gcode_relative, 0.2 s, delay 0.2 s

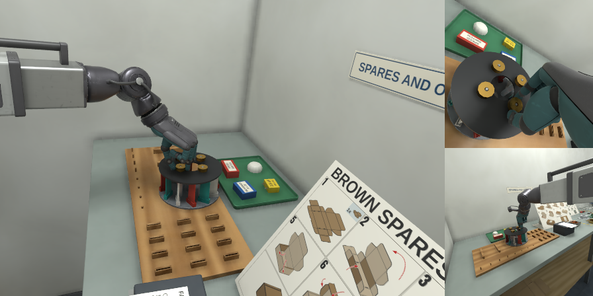R 709 -1 959, -1 1 -100, 87 -50 -1, 4, tips 14 30 122, 15 65 123, 7 33 80, -8 30 72, -16 31 63. Base. Camera 439 -605 1335, 49 76 -43, 86 -50 9

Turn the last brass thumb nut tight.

G91 G1 X0.0 Y0.0 Z0.0 A-0.1 B-0.3 C-24.0 S0.0
M100 (middle) -0.1 -0.4 -2.4
M100 (ring) 0.1 -0.7 -2.1
